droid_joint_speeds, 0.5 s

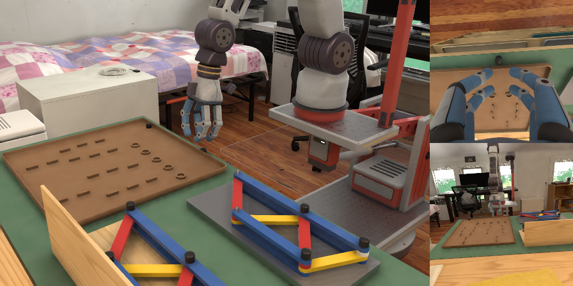R joints 3 19 129 1 20 -92, 773 -24 63, 20 0 -98, 4 100 0, 27, tips 18 -22 147, 18 22 147, -18 22 147, -18 -21 147. Torso joints 291. Base. Camera 1380 802 508, -57 -71 -42, -78 62 1

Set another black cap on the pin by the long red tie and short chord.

[0.02, 0.06, 0.03, 0.06, -0.10, -0.12, 0.78, 0.000, 0.000, 0.000, 0.000, 0.000, 0.000, 0.000, 0.000, 0.000, 0.000, 0.000, 0.000, 0.000, 0.000, 0.000, 0.000]
